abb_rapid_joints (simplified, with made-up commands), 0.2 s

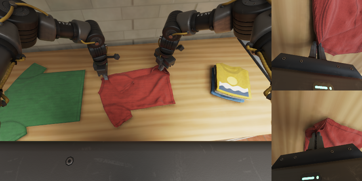R joints 94 11 -125 77 -55 7 33, 602 -148 59, 8 1 -100, -82 -57 -8, 3. L joints 90 14 -125 77 -57 12 -109, 560 175 25, -7 -1 -100, -99 -10 7, 5. Torso joints 766. Base. Head 0 60. Camera 117 0 644, 50 0 -87, 0 -100 0
T_ROB_R: MoveAbsJ [94.1,11.2,-124.9,77.2,-54.8,6.9,33.4], v10, fine, tool0;
T_ROB_R: g_MoveTo 3.3;
T_ROB_L: MoveAbsJ [90.3,13.9,-125.0,77.1,-57.0,11.7,-108.8], v10, fine, tool0;
T_ROB_L: g_MoveTo 4.6;
Set_torso [765.5];
Set_base [0.0,0.0,0.0];
Set_head [0.0,60.3];

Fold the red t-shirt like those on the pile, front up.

T_ROB_R: MoveAbsJ [95.1,11.8,-126.9,77.9,-53.7,8.3,24.9], v60, fine, tool0;
T_ROB_R: g_MoveTo 3.6;
T_ROB_L: MoveAbsJ [90.3,14.0,-125.0,77.2,-57.0,11.5,-108.8], v10, fine, tool0;
T_ROB_L: g_MoveTo 4.2;
Set_head [-0.2,60.2];
